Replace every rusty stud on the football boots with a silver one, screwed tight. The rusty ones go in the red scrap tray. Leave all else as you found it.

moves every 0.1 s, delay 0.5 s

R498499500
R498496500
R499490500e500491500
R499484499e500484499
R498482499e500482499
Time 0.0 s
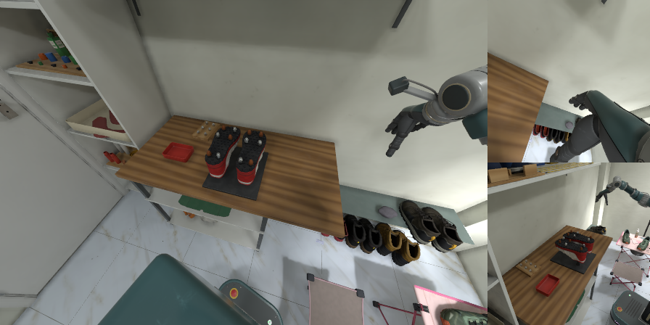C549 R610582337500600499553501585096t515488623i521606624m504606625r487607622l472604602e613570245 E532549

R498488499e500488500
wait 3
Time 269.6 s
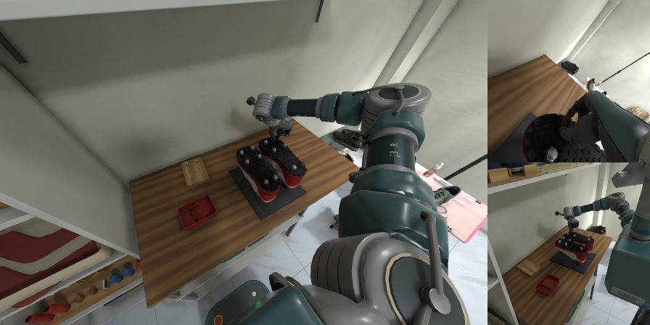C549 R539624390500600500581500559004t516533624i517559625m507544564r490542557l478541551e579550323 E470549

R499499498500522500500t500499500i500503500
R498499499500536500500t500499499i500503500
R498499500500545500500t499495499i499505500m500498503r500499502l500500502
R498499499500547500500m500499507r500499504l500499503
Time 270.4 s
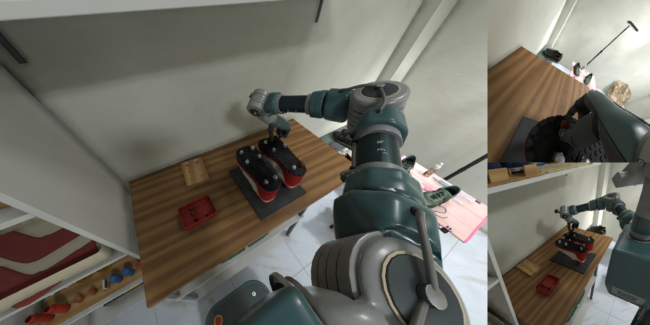C549 R539624390500600500597500524010t516529625i517563625m507544564r490542557l478541551e572550327 E470549

R500499498500502500500m500500502r500500502l500500502
R500499498m500500502r500500502
Rr500500502
Rt500504500i500495500r500500502
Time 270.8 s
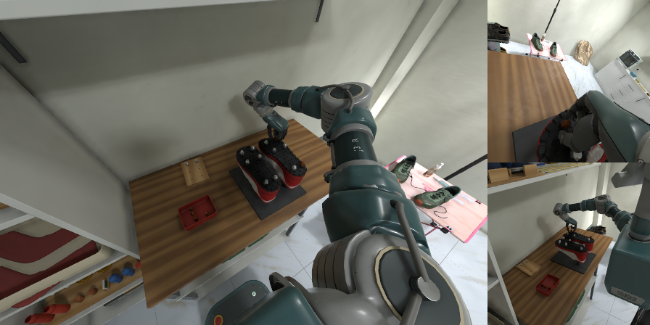C549 R539624390500600500593500463015t515525624i516567626m507543571r490541561l479539557e560553332 E470549

hold
R500499498500501500500t500504500i500494500
Rt500504500i500494500
Ri501494500
R500499499500499500500t500504500i500499499
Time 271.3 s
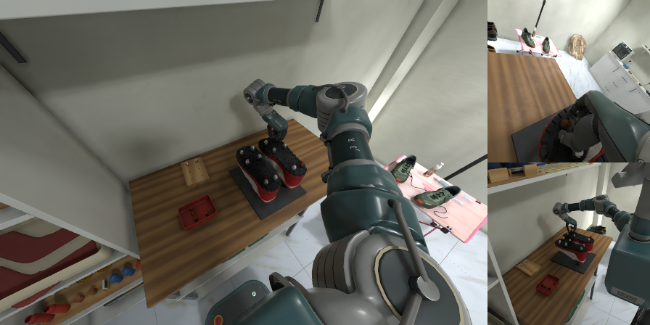C549 R539624390500600500591500458014t515526624i516567626m506543574r490541564l478539559e557554333 E470549

R500499499500496500500t500505499i501493498
R499499498500493500500t501511496i502487495m500500497r500500498l501500498
R500499498501487500500t501515494i503482493r500500497
R500499498501478500500t501515495m500500497r500500497l501500497
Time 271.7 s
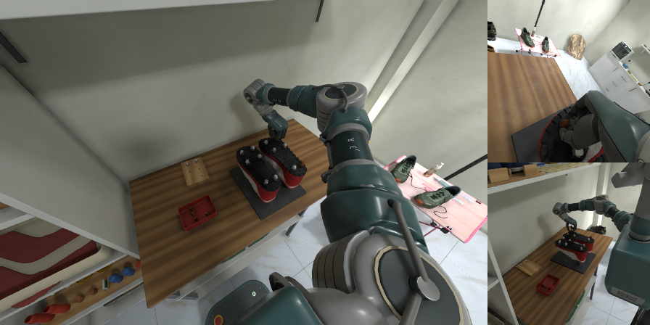C549 R539624390500600500591500458006t515531624i516561626m506543574r490541565l478539559e557554333 E470549

R500499499500467500500i503483494m500500497r500500497
R500499499500455500500m500500497r500500497l501500498
R500499499500446500500m500500497r500500497l500500498
R501498498500443500500
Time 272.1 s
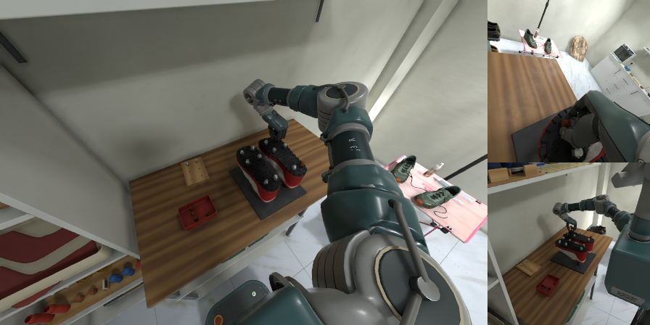C549 R539623390500600500592500462004t515532624i516560626m506543573r490541565l478539559e558553333 E470549

R501498499500443500500m500500497r500501497l500500498
R500499499500443500500
R500498498500448500500t501516495m500500497r500501498l500501498
R500497498500458501500e531504476
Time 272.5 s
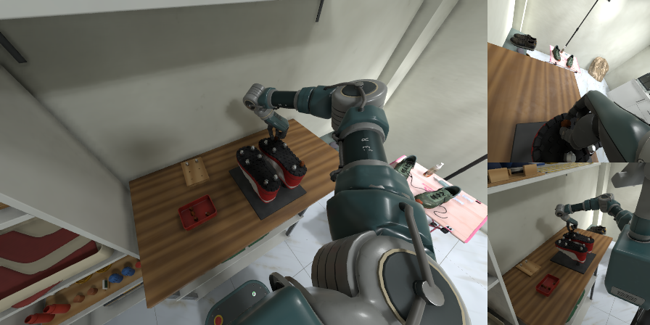C549 R539624390500600500600500504004t515532624i516558625m506544569r490540561l479539556e567551330 E470549

R500493498500473501500m500501498r500501499l500501499
R500488498501488501500
R500486499
R500486499500500500500m500501499r499501499l500501499
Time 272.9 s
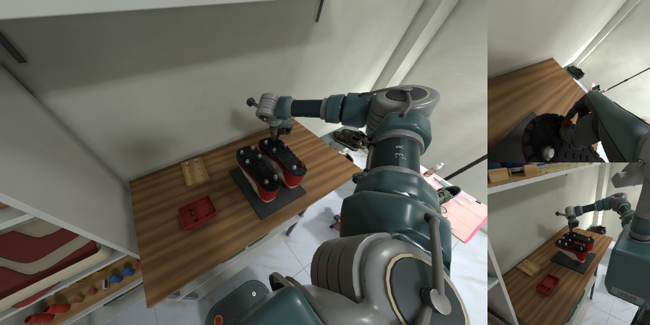C549 R539623390500600500566500575004t515532624i516558625m506544566r490541558l479540553e584551320 E470549

R500490499
hold
hold
hold
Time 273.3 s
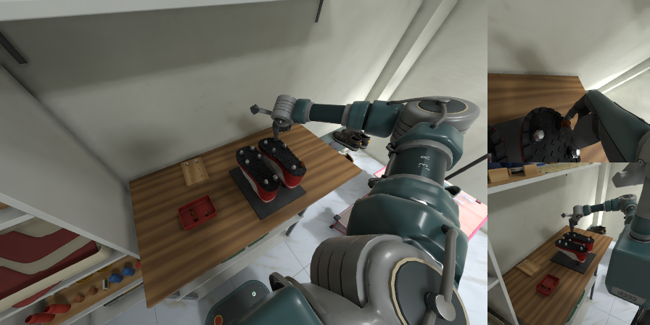C549 R539621390500600500530500596004t515532624i516558626m507545564r490542557l478541552e593552313 E470549

hold
hold
hold
R499499499
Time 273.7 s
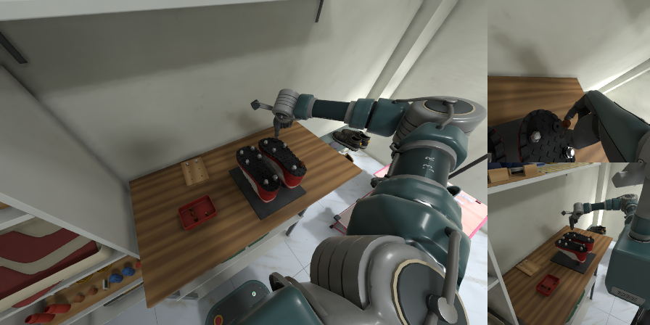C549 R539617390500600500530500596005t515532624i516558626m507546563r490543556l478542551e594551312 E470549

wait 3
R494495494500502500500
R487491488500505500500
R474491480501507500500
R465495473501508500500
R458498467500509500500t503516495e476490518
R456499465499510500500
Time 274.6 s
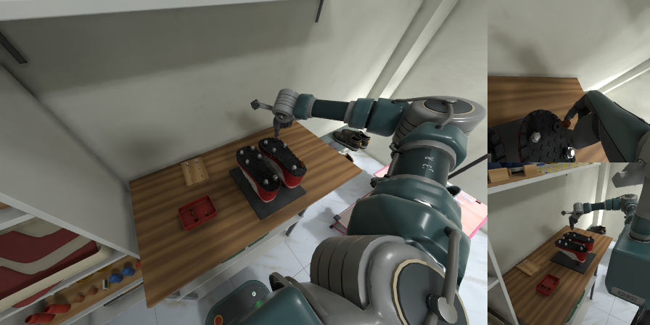C549 R539617390500600500530500595005t515532624i516558626m507546563r490543556l478542551e593551313 E470549

R455499465500509500500
R455499465500509500500
R455499465500509500500
R455499465500509500500e454492520
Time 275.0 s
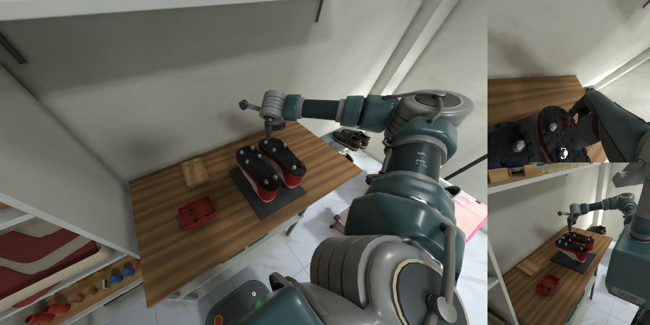C549 R528615382500600501539499592005t515532624i516558626m507546563r490543556l478542551e590550316 E470549

R455502465499509499500
R455504465500509500500
R457512466500509500500
R459520468500509500500
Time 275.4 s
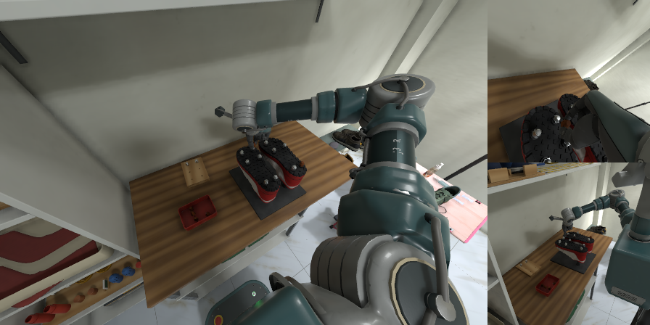C549 R510614369499600501551500586005t516532624i516558626m507546563r490543556l478542551e577546324 E470549

R463529471499510500500
R466535474500510500500
R469539475500509500500
R470540476500509500500
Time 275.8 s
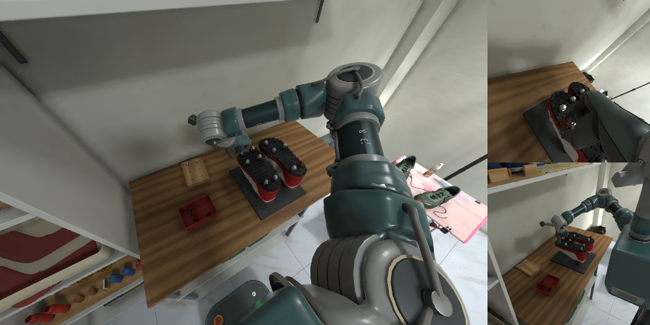C549 R492616355500600501562500579005t516532624i516558626m507546563r490543556l478542551e558544332 E470549

R470541476500509501500
R470541476500509501500
R471540477500509500500
R472538478500509500500
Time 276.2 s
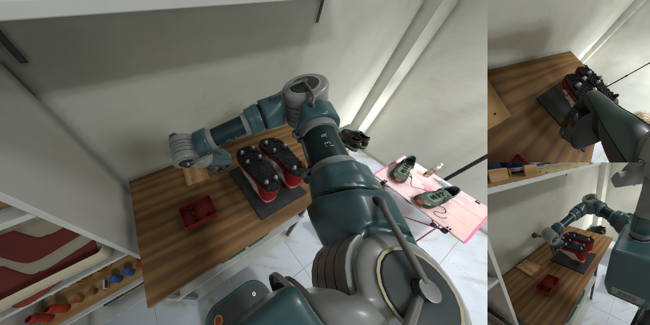C549 R478628344500600501572499570005t516532624i516558626m507546563r490543556l478542551e537551336 E470549

R477531482500507501500
R484522486500506501500
R492510493
R497503496
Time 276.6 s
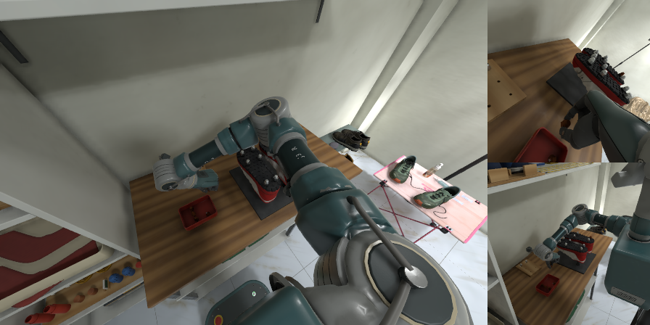C549 R466645335500600500580500560005t516532624i516558626m507546563r490543556l478542551e520563334 E470549

hold
hold
hold
R500509499
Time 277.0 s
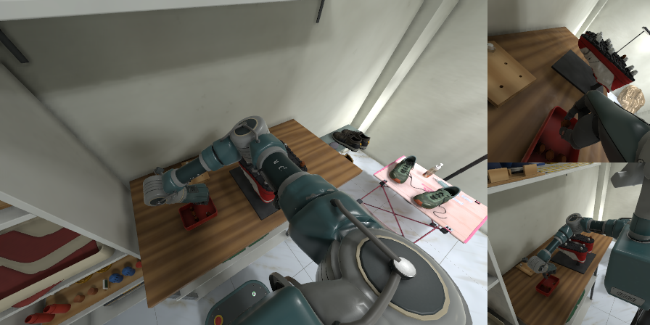C549 R458657329500600500586500551005t516532624i516558626m507546563r490543556l478542551e508574330 E470549

R501517498
R501520497
R501516498
R501513498
R501509498
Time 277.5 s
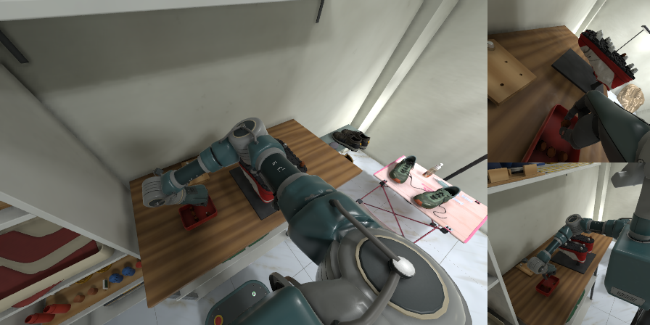C549 R457657329500600500586500551005t516532624i516558626m507546563r490543556l478542551e507574329 E470549

hold
hold
R499500499
hold
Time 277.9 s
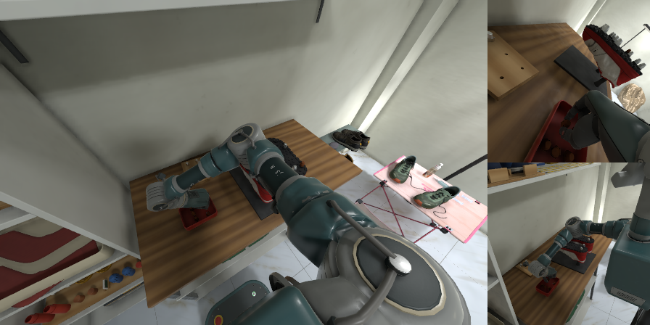C549 R458664328500600500586500551005t516532624i516558626m507546563r490543556l478542551e506578328 E470549

hold
R500499499501499500500t501508498i501492498
R500499499501498500500t500501500i500499500
R500498499500498500500t500499500i500501500
R500496499500498500500t500498500i500501500
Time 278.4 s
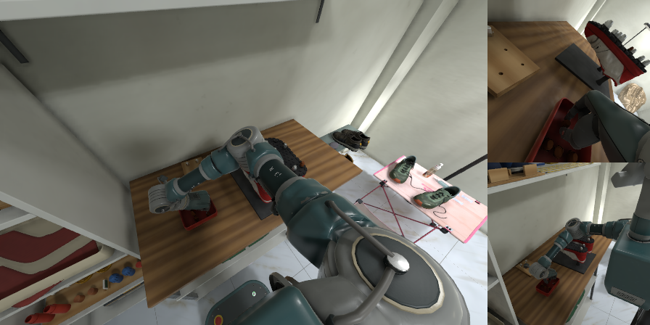C549 R458667328500600500586500551005t516532624i516558626m507546563r490543556l478542551e506580327 E470549

R500489499i500502499
R500481500t501498500i500502500
R498472505t500492500i499510500m500498503r500500503l501498502
R496467512500499500500t499490500i499512500m500499504r500499504l500499503
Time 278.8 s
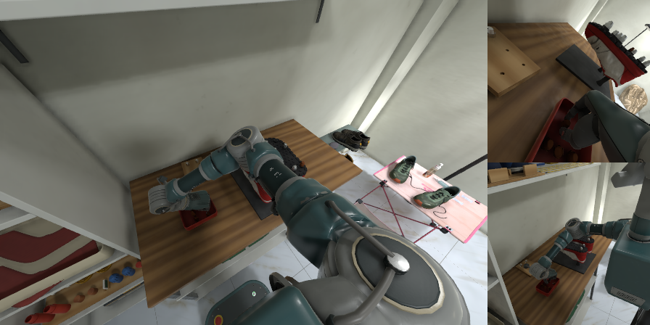C549 R458667328500600500585500553007t516531624i516559626m507546563r490543556l478542551e506580327 E470549

R492475527500495500500t499493500m500499507r500498507l501498506
R488488540500490499500m500500506l500500504
R486498549500485499500m500500506r500501503l500500502
R485500550500481500500r500500502l500500502
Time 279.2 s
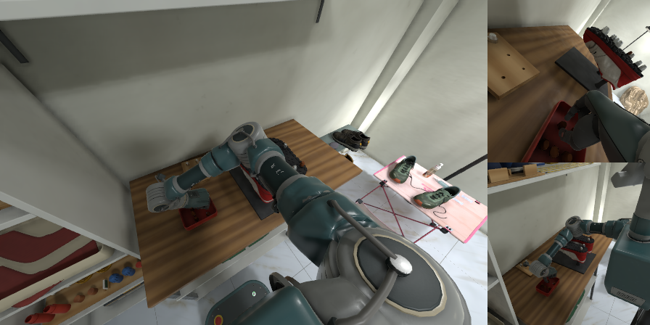C549 R458661328500600500584500554010t516529624i516562626m507545563r490543556l478542551e507577328 E470549

R485500551500479501500m500500503r500500502
R486501551500478500500r500499502
R485501551501478500500l501500501
R485501550501479501500
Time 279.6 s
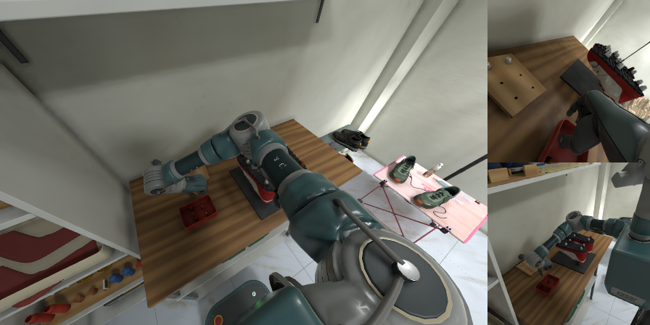C549 R454653341500600500579500562023t515520624i515573626m507544571r490541563l478540557e508570330 E470549

R485501550501479501500
R486501549501479501500
R486502545501478501500
R488503539501479501500
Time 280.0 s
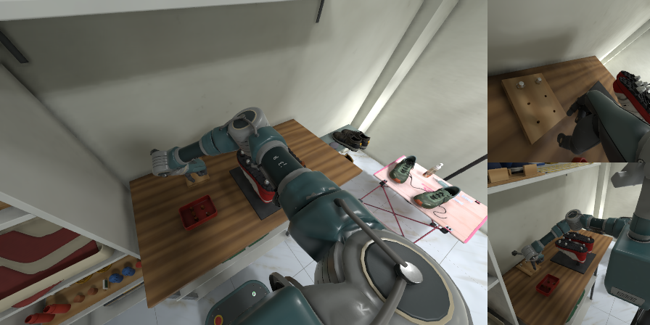C549 R449654362501600499558500581024t515520624i515573626m507544574r490541565l478540559e507568330 E470549

R491506527501482500500
R495509514501486500500
R498508504500491501500
hold
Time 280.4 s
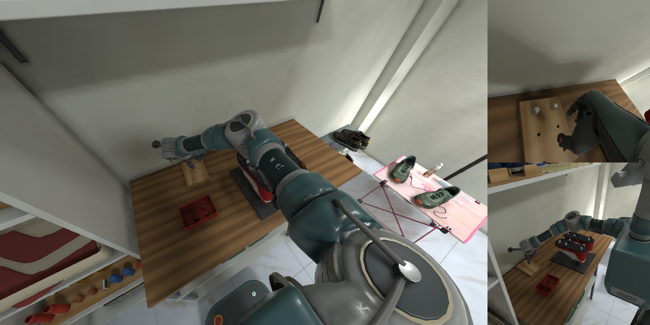C549 R443654382500600500532500595024t515520624i515573626m507544574r490540566l479540559e505569329 E470549

R500500499
hold
hold
R500507497501501500500t500505500i500494500
